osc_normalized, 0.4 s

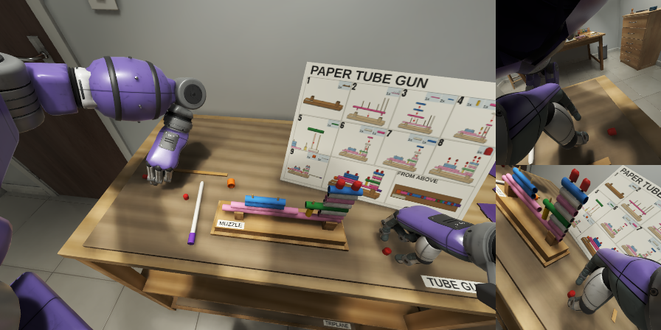R 446 -147 41, 0 0 -100, 75 66 0, 15, tips 15 26 125, 15 68 125, 6 43 74, -10 40 66. L 358 399 50, -14 33 -93, 92 39 0, 13, tips 15 -27 124, 15 -67 125, 6 -43 74, -10 -40 66. Base. Head 28 46. Camera 175 38 433, 61 33 -72, 47 -88 0

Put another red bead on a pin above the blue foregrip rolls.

[0.001, -0.001, -0.060, 0.000, 0.000, 0.000, 0.69, 0.000, 0.000, 0.000, 0.000, 0.000, 0.000, 0.000, 0.000, 0.000, 0.000, 0.000, 0.000, -0.015, -0.342, 0.008, -0.315, -0.185, 0.316, 0.73, 0.000, 0.000, 0.000, 0.000, 0.000, 0.000, 0.000, 0.000, 0.000, 0.000, 0.000, 0.000, 0.000, 0.000, 0.000, 0.000, 0.000]
